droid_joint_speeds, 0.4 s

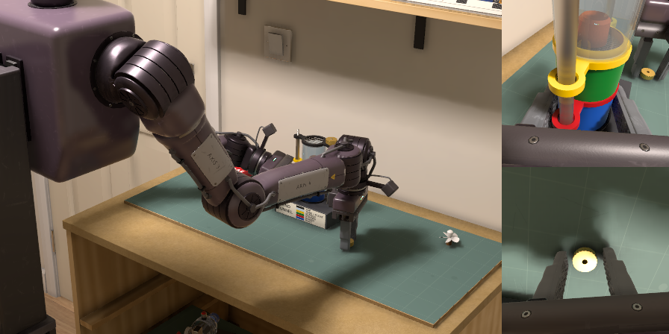R joints 28 3 7 62 -28 -91 -89, 588 -258 26, 0 0 -100, -95 -32 0, 38. L joints 60 5 -111 33 17 33 -101, 657 -100 79, 34 -89 -31, -93 -36 0, 54. Torso joints 866. Base. Camera -756 -1175 910, 68 61 -40, 67 -74 0

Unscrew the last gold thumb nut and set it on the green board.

[0.01, 0.00, 0.00, 0.01, 0.00, -0.02, 0.00, 0.63, 0.00, 0.00, 0.00, 0.00, 0.00, 0.00, 0.00, 0.59, 0.000, 0.000, 0.000, 0.000]
